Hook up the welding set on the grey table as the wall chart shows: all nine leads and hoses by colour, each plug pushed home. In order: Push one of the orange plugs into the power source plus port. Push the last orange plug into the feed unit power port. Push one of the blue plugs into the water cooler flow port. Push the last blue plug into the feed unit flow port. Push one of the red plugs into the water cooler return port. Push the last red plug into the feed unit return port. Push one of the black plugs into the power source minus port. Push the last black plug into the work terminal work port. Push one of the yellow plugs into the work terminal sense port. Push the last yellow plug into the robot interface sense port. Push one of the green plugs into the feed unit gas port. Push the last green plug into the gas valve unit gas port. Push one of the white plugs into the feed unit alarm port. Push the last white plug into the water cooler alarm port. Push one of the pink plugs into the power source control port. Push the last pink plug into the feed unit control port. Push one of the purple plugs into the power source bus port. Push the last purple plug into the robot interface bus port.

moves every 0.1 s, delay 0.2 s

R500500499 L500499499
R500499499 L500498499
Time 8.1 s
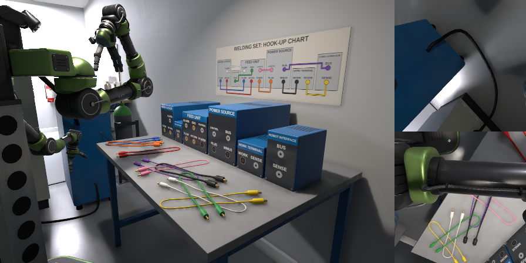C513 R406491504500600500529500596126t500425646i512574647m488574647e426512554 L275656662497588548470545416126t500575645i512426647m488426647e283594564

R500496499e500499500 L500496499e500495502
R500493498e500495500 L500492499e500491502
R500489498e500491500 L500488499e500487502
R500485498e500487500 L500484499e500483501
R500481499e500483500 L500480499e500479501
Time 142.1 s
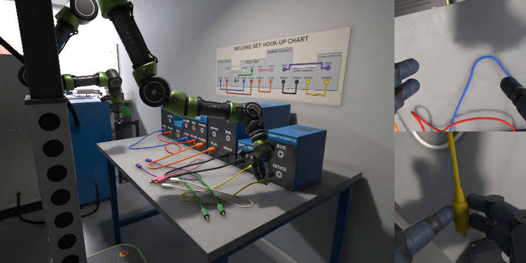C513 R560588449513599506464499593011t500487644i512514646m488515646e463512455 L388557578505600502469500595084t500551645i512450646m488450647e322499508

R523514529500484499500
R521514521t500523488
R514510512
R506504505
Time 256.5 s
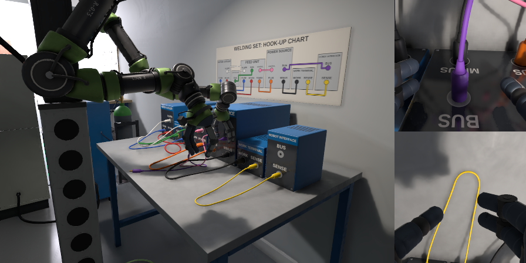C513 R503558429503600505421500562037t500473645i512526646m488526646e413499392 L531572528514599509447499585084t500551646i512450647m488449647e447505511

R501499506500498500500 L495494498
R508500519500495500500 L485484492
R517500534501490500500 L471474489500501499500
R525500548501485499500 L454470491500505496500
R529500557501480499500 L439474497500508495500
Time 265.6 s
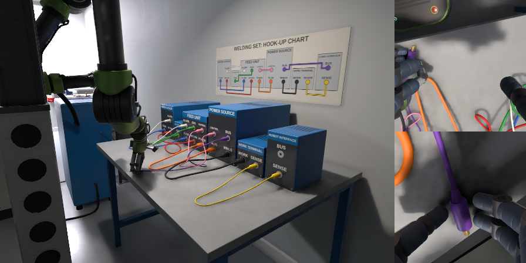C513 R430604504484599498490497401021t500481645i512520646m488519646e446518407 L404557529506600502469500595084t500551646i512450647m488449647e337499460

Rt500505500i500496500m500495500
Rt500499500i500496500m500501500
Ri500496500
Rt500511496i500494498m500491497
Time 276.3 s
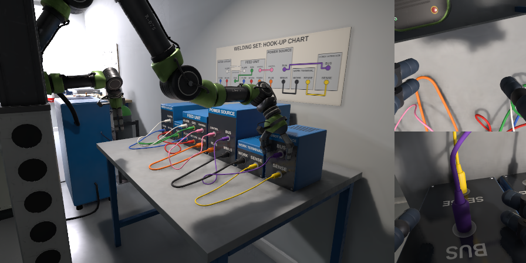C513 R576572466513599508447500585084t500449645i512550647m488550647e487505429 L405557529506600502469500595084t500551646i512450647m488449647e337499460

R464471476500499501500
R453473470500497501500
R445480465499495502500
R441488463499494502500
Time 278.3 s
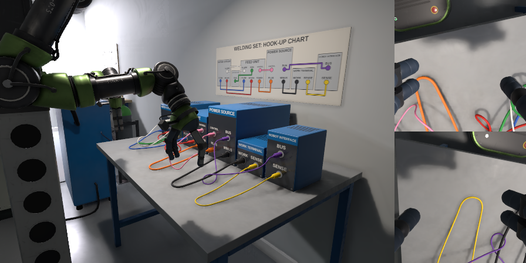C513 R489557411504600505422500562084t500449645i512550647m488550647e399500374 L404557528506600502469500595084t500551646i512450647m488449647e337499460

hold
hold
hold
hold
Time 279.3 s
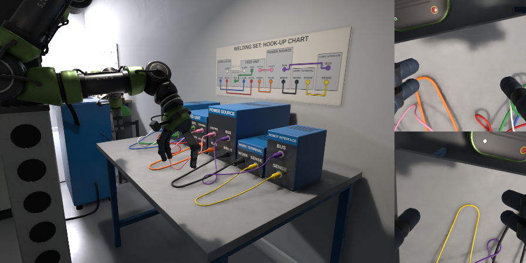C513 R487558410503600506421499562084t500449645i512550647m488550647e398499374 L404557528506600502469500595084t500551646i512450647m488449647e337499460

R490500494500507500500
R479500487500514500500
R467500480500521500500
R462500476499524500500
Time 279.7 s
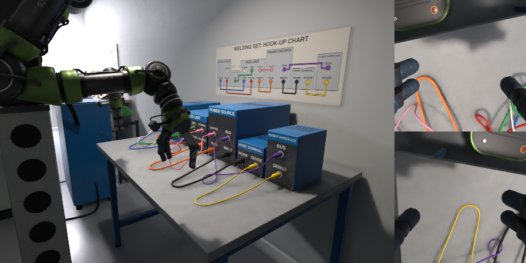C513 R484558408503600505426499567084t500449645i512550647m488550647e396497371 L404557529506600502469500595084t500551646i512450647m488449647e337499460

R462500475499525500500
R466500477499523500500
R472500481500519500500
R478500485500515501500
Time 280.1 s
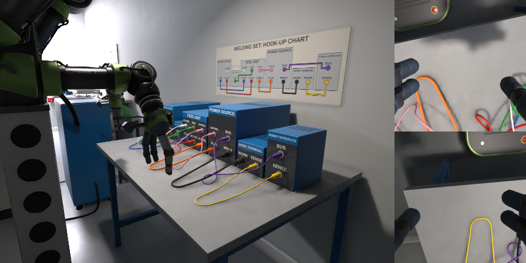C513 R471558400505600504448500586084t500449645i512550647m488550647e392489361 L404557528506600502469500595084t500551646i512450647m488449647e337499460

R486500491500510501500
hold
hold
hold
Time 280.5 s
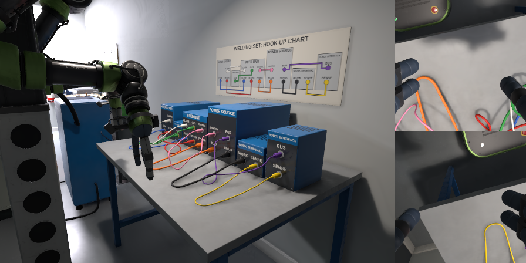C513 R465558396506600503461499592084t500449645i512550647m488550647e390484357 L404557528506600502469500595084t500551646i512450647m488449647e337499460

hold
hold
hold
hold
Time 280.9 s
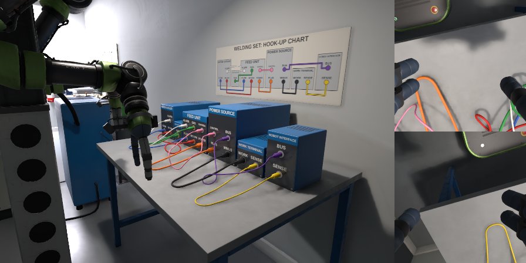C513 R465558396505600503461499592084t500449645i512550647m488550647e390484357 L404557528506600502469500595084t500551646i512450647m488449647e337499460

hold
hold
hold
hold
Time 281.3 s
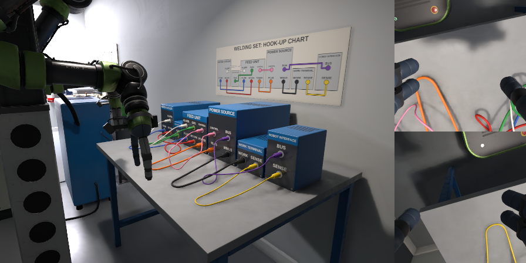C513 R465558396505600503461499592084t500449645i512550647m488550647e390484357 L404557528506600502469500595084t500551646i512450647m488449647e337499460

done
